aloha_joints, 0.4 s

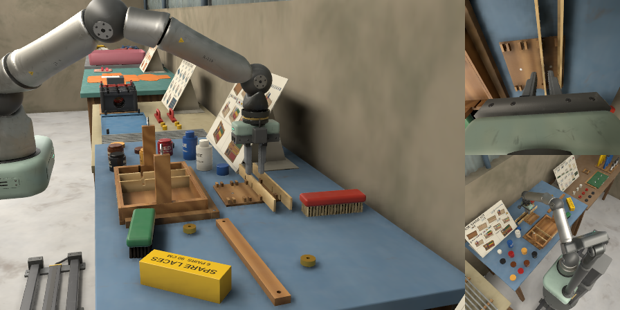R joints 38 57 34 70 -32 62 -91, 648 -225 65, 0 0 -100, 100 -1 0, 22. Torso joints 517. Base. Camera 290 -1325 441, 25 93 -28, 96 -26 0
[0.667, 0.995, 0.589, 1.218, -0.560, 1.089, -1.596, 0.20, 0.517, 0.000, 0.000, 0.000]

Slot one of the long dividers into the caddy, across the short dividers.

[0.665, 1.003, 0.590, 1.203, -0.561, 1.095, -1.607, 0.20, 0.517, 0.000, 0.000, 0.000]
